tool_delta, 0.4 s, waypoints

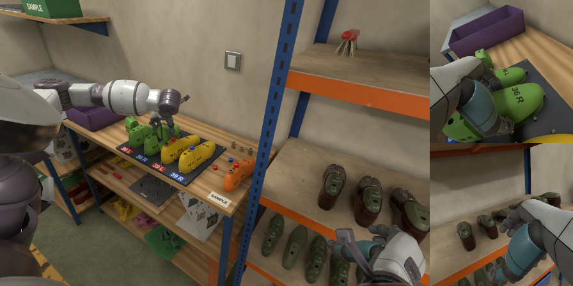R 325 432 273, 2 72 70, 97 -19 17, 80, tips 21 8 153, 30 108 155, 6 108 154. L -226 582 944, 11 98 17, 83 0 -56, 63, tips 21 -17 154, 29 -101 155, 5 -99 155. Base. Camera 1514, 2 57 82, 100 -4 0

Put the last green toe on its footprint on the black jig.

R500500500500500500501t500500500i500500500m500500500 L497500519499500500485t505445482i500539490m501521495 B500500500
